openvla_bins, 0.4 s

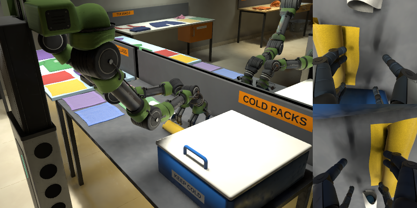R 238 123 1561, 4 90 42, -82 27 -51, 85, tips 0 -52 145, 12 50 147, -12 51 146. L 176 90 1656, 4 91 42, 82 -27 51, 85, tips 0 51 145, 12 -50 146, -12 -50 147. Base. Camera 1644, -4 -91 -42

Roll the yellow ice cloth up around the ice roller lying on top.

111 126 114 128 128 128 172 128 128 128 128 128 128 128 128 128 112 120 112 128 128 128 172 128 128 128 128 128 128 128 128 128 128 128 128
